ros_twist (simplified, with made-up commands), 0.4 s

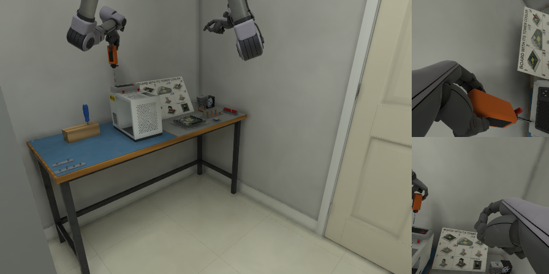R 418 -141 1331, 13 60 -79, 75 46 47, 0, tips 33 78 95, 26 110 121, 5 40 64, -11 38 58, -27 36 55. L 480 458 1245, 1 28 -96, -99 -12 -5, 35, tips 7 -20 123, 22 -69 125, 5 -71 125, -12 -43 55, -28 -40 51. Base. Camera -1040 -328 1353, 91 13 -38, 14 -99 1

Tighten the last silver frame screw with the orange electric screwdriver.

right_twist: {linear: {x: 0.000, y: 0.000, z: 0.000}, angular: {x: 0.00, y: 0.00, z: 0.00}}
right_gripper: {position: 0.000}
right_thumb: {thumb_x: 0.000, thumb_y: 0.000, thumb_z: 0.000}
right_index: {index_x: 0.000, index_y: 0.000, index_z: 0.000}
right_middle: {middle_x: 0.000, middle_y: 0.000, middle_z: 0.000}
right_ring: {ring_x: 0.000, ring_y: 0.000, ring_z: 0.000}
right_little: {little_x: 0.000, little_y: 0.000, little_z: 0.000}
left_twist: {linear: {x: 0.050, y: -0.165, z: 0.033}, angular: {x: 0.01, y: 0.00, z: -0.90}}
left_gripper: {position: 0.020}
left_thumb: {thumb_x: 0.000, thumb_y: 0.000, thumb_z: 0.000}
left_index: {index_x: 0.000, index_y: 0.000, index_z: 0.000}
left_middle: {middle_x: 0.000, middle_y: 0.000, middle_z: 0.000}
left_ring: {ring_x: 0.000, ring_y: 0.000, ring_z: 0.000}
left_little: {little_x: 0.000, little_y: 0.000, little_z: 0.000}
cmd_vel: {linear: {x: 0.000, y: 0.000}, angular: {z: 0.000}}
